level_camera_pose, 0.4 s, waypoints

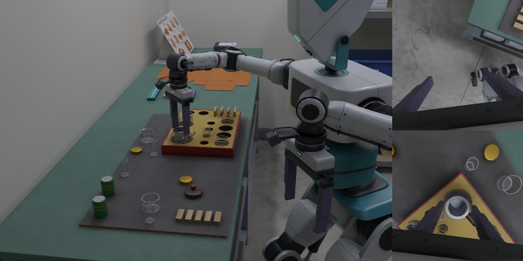R -83 706 1584, 0 100 0, -54 0 84, 71. L 231 613 886, 0 100 0, -31 0 95, 128. Base. Camera 802, -1 41 91, 100 3 0
R479676646500600500446500584071 L558653472500600500469500595128 B500500500

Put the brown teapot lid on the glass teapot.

R480669639499600499446500584069
